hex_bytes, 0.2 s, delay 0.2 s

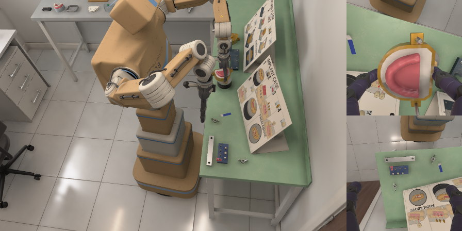R 18 1007 730, 0 100 0, 26 0 97, 126, tips 0 -74 146, 0 74 147. L 128 1231 1094, 0 100 -1, -15 1 99, 73, tips 0 47 146, 0 -43 147. Base. Camera 1384, -10 82 56, 99 12 0

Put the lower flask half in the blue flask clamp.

8008008008008008000008008008008008008007D19DA7F87F37F8B6F8A7800800800800800800800800800
